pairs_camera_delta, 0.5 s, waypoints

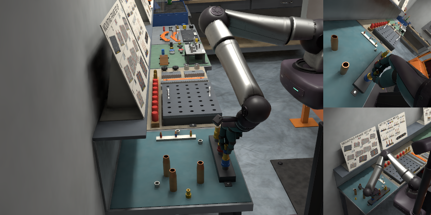R 221 138 1142, -1 88 47, -24 -46 86, 6, tips 15 36 124, 26 60 126, 6 54 124, -10 43 56, -22 42 51. Base. Camera 753, -6 -89 -45

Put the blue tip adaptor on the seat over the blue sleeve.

position x=-2 y=+2 z=-2 rotation rx=+3.3 ry=+58.2 rz=+28.6 grip=-6 thumb thumb_x=+2 thumb_y=+17 thumb_z=-6 index index_x=-4 index_y=-15 index_z=-6 middle middle_x=+1 middle_y=-2 middle_z=-1 ring ring_x=+0 ring_y=+0 ring_z=+0 little little_x=+0 little_y=+0 little_z=+0 | base forward=+0 left=+0 turn_left=+0.0
